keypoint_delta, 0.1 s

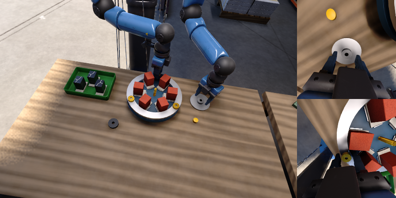R 94 577 539, 1 100 0, -39 0 -92, 40. L 329 629 435, 0 100 1, -62 -1 78, 58. Base. Camera 673, 7 83 55, 100 -8 0

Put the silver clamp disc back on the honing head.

R500500501471501502529500494 L500500500 B500500500
